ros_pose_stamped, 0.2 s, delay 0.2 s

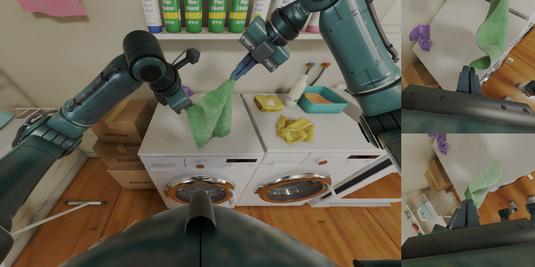R 508 -104 1206, 33 47 -82, -26 -79 -56, 2. L 482 48 1122, 57 -22 -79, -77 -48 -42, 2. Base. Head 0 45. Camera 111 0 1359, 71 0 -71, 0 -100 0
right_pose: {position: {x: 0.5076, y: -0.1044, z: 1.2056}, orientation: {x: -0.937, y: 0.175, z: -0.125, w: 0.274}}
right_gripper: {position: 0.0022}
left_pose: {position: {x: 0.4825, y: 0.0479, z: 1.1223}, orientation: {x: -0.799, y: 0.508, z: -0.315, w: 0.062}}
left_gripper: {position: 0.0019}
base: {forward: 0.0000, left: 0.0000, turn_left: 0.000}
head: {pan: 0.000, tilt: 0.784}

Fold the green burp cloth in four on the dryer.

right_pose: {position: {x: 0.4928, y: -0.1092, z: 1.1897}, orientation: {x: -0.898, y: 0.286, z: -0.056, w: 0.330}}
right_gripper: {position: 0.0000}
left_pose: {position: {x: 0.4722, y: 0.0666, z: 1.1269}, orientation: {x: -0.781, y: 0.564, z: -0.258, w: 0.070}}
left_gripper: {position: 0.0003}
base: {forward: 0.0003, left: 0.0000, turn_left: 0.000}
